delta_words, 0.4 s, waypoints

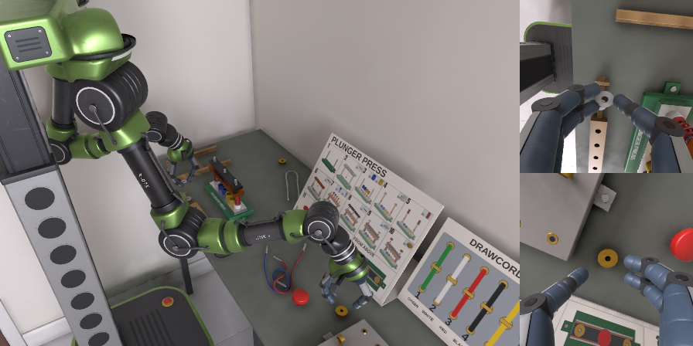R 177 845 674, 0 100 0, -88 0 47, 42, tips 0 -30 145, 12 29 146, -12 29 147. L -291 836 1188, -2 100 -2, 87 3 50, 14, tips 0 17 145, 12 -15 147, -12 -15 147. Base. Camera 1679, -2 57 82, 100 4 0

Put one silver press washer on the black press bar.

R right 0 open 1t500500500i500500500m500500500 L right 53 up 90 away 11 tipaway 0 close 14t500498499i500502499m500502499 B500500500
